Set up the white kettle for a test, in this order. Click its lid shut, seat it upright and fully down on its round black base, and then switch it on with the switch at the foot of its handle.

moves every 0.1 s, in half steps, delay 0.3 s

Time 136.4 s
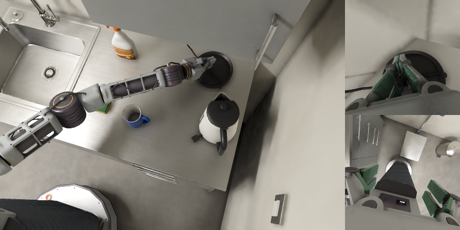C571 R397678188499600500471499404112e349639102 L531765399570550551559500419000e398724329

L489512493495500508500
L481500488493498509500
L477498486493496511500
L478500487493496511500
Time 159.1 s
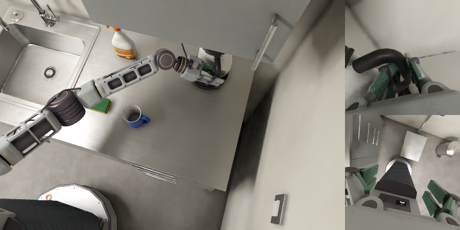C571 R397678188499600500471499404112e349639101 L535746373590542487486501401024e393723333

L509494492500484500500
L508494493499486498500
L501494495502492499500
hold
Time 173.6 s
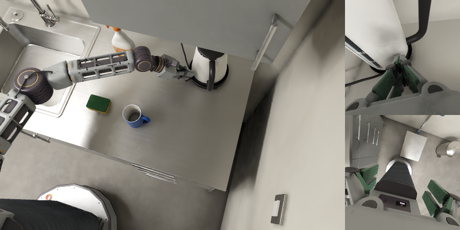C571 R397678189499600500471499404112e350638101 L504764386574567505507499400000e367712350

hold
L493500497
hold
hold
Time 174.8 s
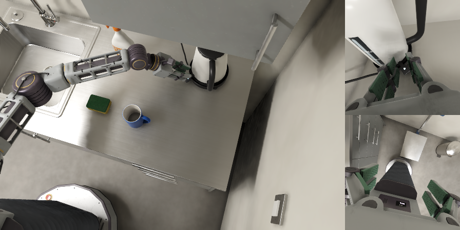C571 R397678189499600500471499404112e350638101 L498756386574567505507500400041e360720350

L453438495500500500531
L457442495500500500526
L465454495
L475466494
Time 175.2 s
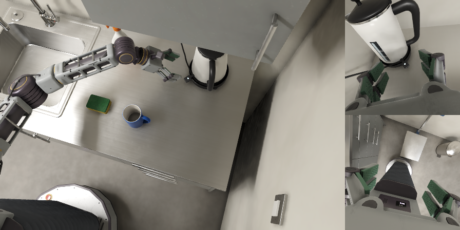C571 R397678188499600500471499404112e350638101 L489743385574567506507500400098e352726350

L485480495
Le499492503
hold
hold
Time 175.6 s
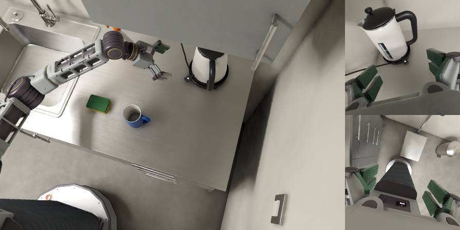C571 R397678189499600500471499404112e350638101 L483736385574567506508500400112e350728350

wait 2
L499494498
hold
L499496498
hold
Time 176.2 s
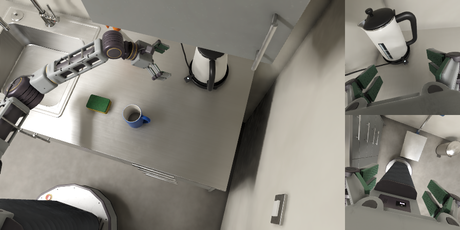C571 R397678189499600500471499404112e350638101 L484736385574567505507500400112e350727350

hold
hold
hold
hold
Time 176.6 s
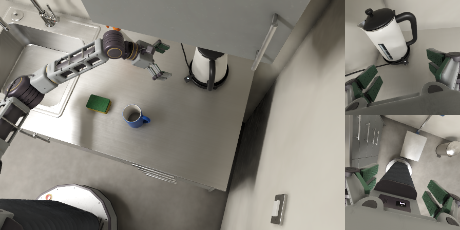C571 R397678189499600500471499404112e350638101 L484736385574567505507500400112e350726350

hold
hold
hold
hold
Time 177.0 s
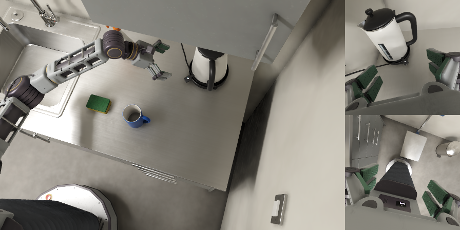C571 R397678189499600500471499404112e350638101 L484736385574567505507500400112e350726350

done
